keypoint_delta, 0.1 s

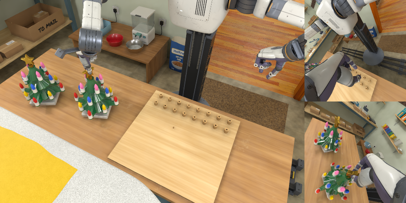R -265 599 711, 0 100 0, -51 0 86, 0, tips 12 35 123, 16 55 125, 6 45 63, -10 43 56, -22 42 51. L 415 540 627, 0 100 0, 42 0 -91, 10, tips 15 -29 124, 15 -65 125, 6 -43 74, -10 -40 66, -22 -39 60. Base. Camera 843, 0 74 67, 100 0 0

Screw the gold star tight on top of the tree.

R501502500493500497507500503t510526489i505474486r500499500l500500500 L500500500497500504501499496t500500500i500501500m500500500r500500500l500499500 B500500500
